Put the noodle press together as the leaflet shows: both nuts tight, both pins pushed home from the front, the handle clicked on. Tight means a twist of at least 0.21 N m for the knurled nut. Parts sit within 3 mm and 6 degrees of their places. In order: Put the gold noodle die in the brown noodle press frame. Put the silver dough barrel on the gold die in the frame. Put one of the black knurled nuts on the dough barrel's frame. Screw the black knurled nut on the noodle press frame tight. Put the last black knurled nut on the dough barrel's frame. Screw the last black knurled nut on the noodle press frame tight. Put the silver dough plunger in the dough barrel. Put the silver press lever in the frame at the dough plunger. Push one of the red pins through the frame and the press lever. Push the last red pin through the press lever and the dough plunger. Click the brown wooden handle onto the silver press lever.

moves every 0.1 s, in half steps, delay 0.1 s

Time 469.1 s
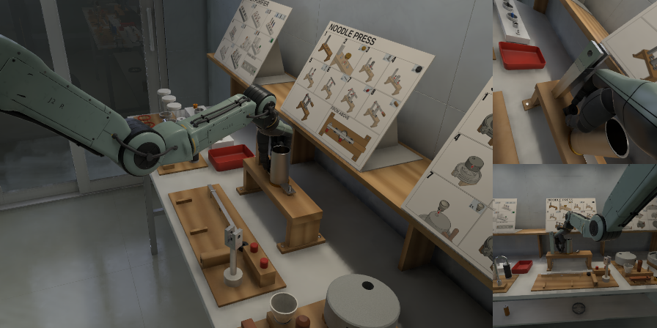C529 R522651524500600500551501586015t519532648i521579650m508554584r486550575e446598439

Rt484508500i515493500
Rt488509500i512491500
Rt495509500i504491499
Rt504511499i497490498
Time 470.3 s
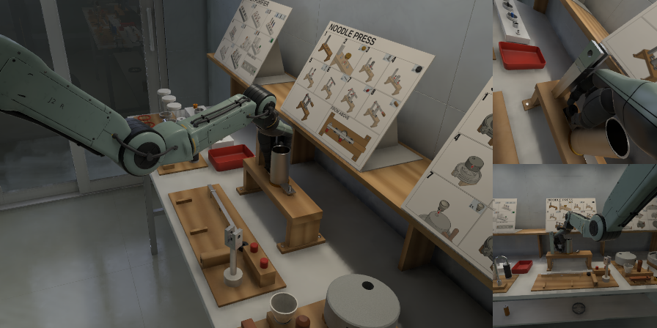C529 R522651524500600500551501586005t507539648i531572650m508554584r486550575e446598439

Rt514511497i495490496
Ri497489497
Rt505500499i497500499
Rt502497500i499503500
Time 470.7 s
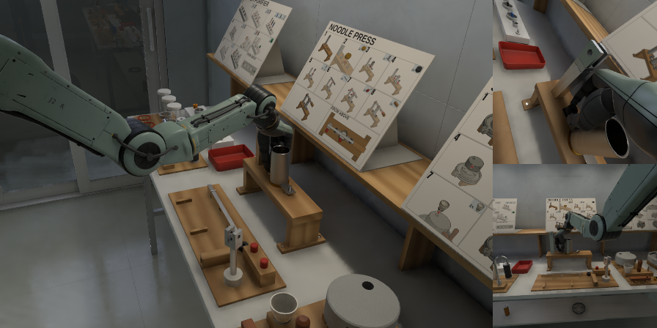C529 R522651524500600500551500586010t517535649i523576650m508554584r486550575e446598439

Rt501496500i500504500
Rt497497500i504502500
Rt490501500i509499500
Rt484506500i514494500
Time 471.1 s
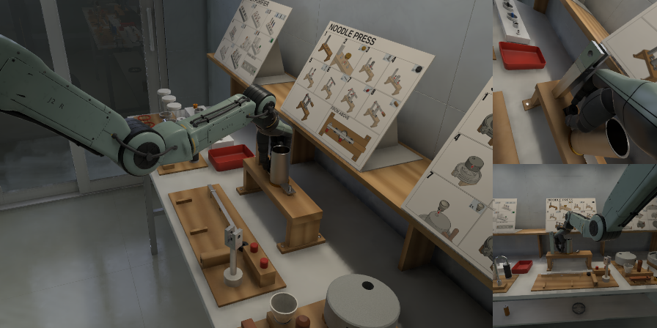C529 R522651524500600500551501586016t519532649i522579650m508554584r486550575e446598439

Rt485509500i514492500
Rt492509499i507492499
Rt502510499i500491498
Rt509511499i495489497
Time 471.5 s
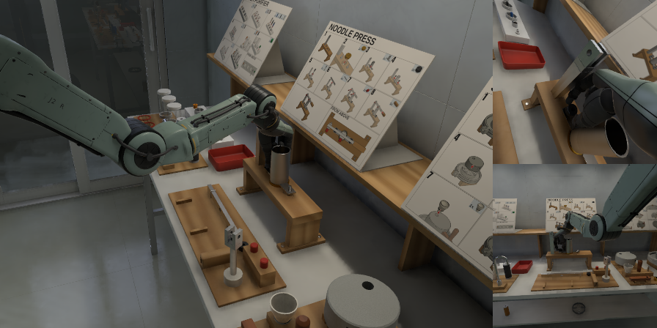C529 R522651524500600500552501586004t501539649i538571650m508554584r486550575e446598439

Rt510511499i494489497
Rt510506500i495492498
Rt511506500i495493498
Rt512505499i494493497
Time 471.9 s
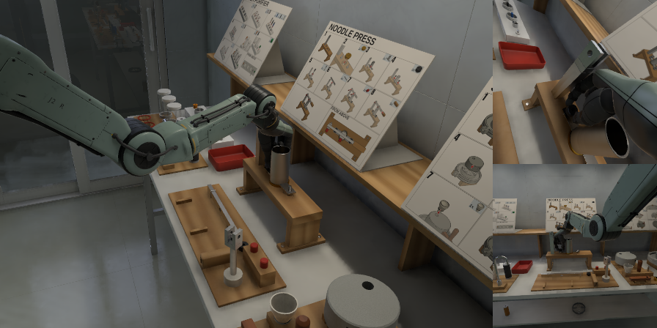C529 R522651524500600500552501586000t504543648i535568650m508554584r486550575e446598439

Rt512506498i493493496
Rt513507498i493493496
Rt513508497i493492496
Rt513509497i494491497
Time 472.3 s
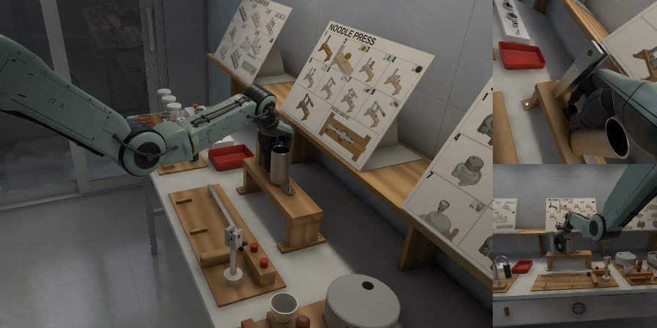C529 R522651524500600500551500586006t509538649i529572650m508554584r486550575e446598439

Rt512511497
Ri498489497
Rt503498500i498502500
Rt502495500i499505500
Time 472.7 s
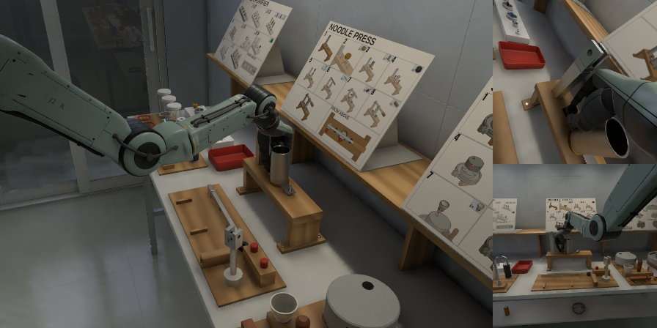C529 R522651524500600500551500586010t517536649i522575650m508554584r486550575e446598439

Rt500496500i502504500
Rt493499500i507501500
Rt486504500i513497500
Rt484508500i515493500
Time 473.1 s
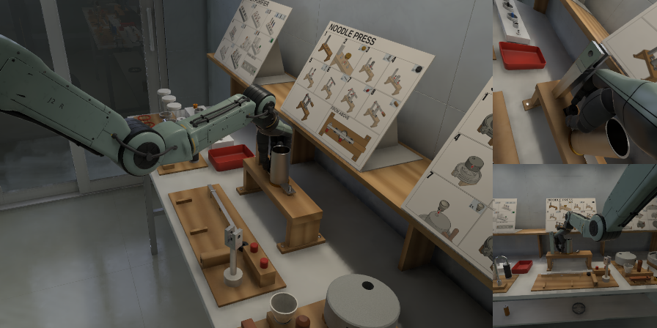C529 R522651524500600500551501586016t517531649i523579650m508554584r486550575e446598439

Rt489509500i511491500
Rt498510500i503491499
Rt506511499i496489498
R498500501t510512499i493489497
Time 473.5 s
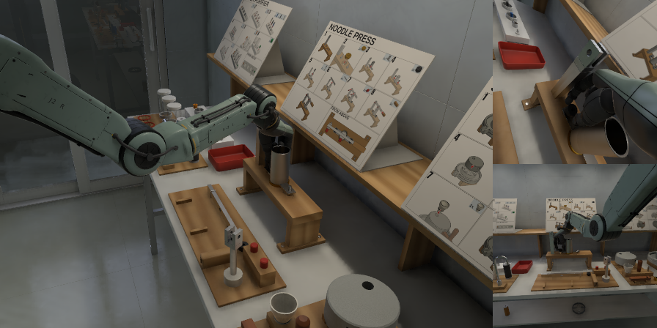C529 R522651524499600500552501586002t502540649i538570650m508554584r486550575e446598439

Rt510506500i494492498
Rt510506499i495493497
Rt511506499i495494497
Rt512506498i494493496
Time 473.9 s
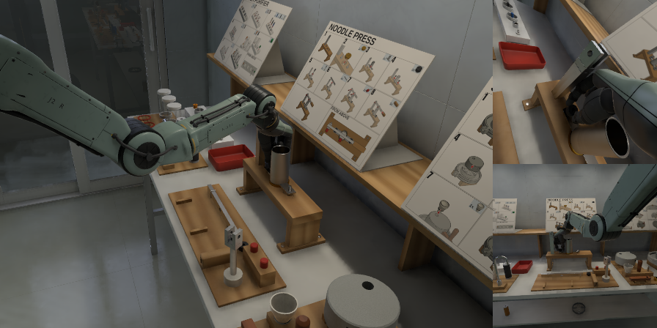C529 R522651524500600500551500586000t504542649i534569651m508554584r486550575e446598439

Rt513507498i494493496
Rt514508497i494492496
Rt514509497i494492496
Rt513510497i494490497
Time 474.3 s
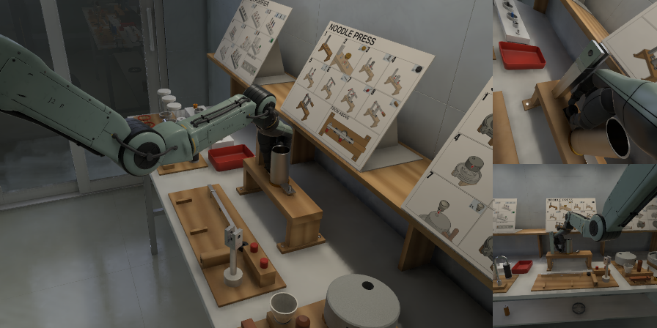C529 R522651524500600500551501586007t509538649i529573650m508554584r486550575e446598439

Rt511512497
Rt505500500i497501500
Rt503497500i500503500
Rt501496500i501504500
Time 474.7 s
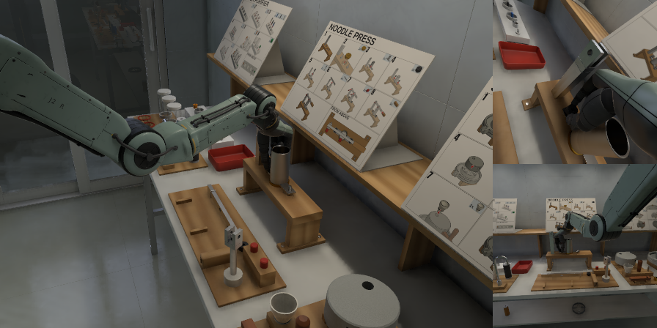C529 R522651524500600500551500586011t518534649i521576651m508554584r486550575e446598439

Rt496498500i505502500
Rt489502500i511498500
Rt484507500i514493500
Rt486509499i513491499
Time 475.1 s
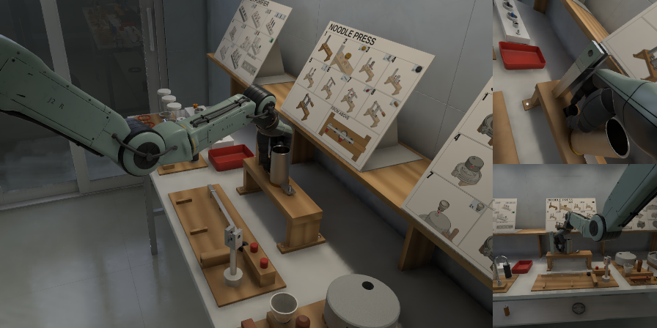C529 R522651524500600500551501586016t514531649i526579651m508554584r486550575e446598439

Rt494510499i506491499
Rt503511499i499491498
R496500502t509511499i494489497
Rt511507500
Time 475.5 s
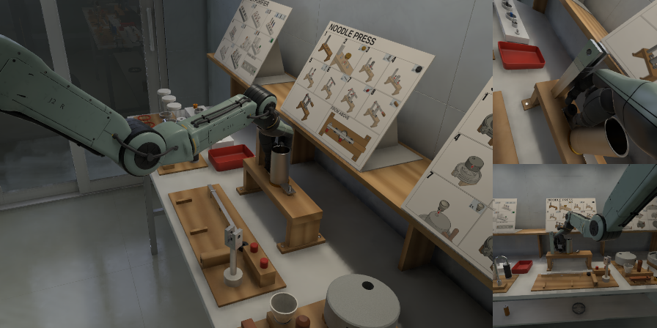C529 R522651524499600500552501586000t503542648i538570650m508554584r486550575e446598439

Ri494492498
Rt511506500
Rt512506499i494492497
Rt513506498i493492496
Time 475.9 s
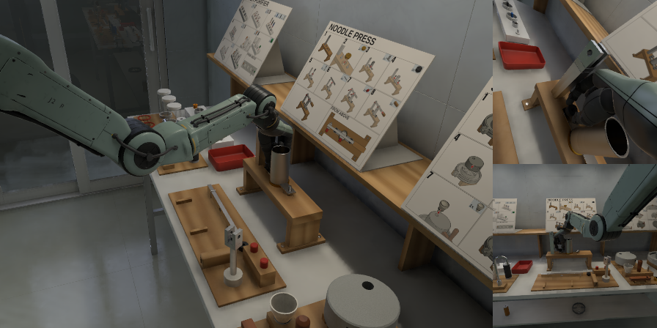C529 R522651524500600500552500586001t504542649i534570651m508554584r486550575e446598439

Rt514507498i492492496
Rt515508497i493491496
Rt513510497i494490496
Rt511511497
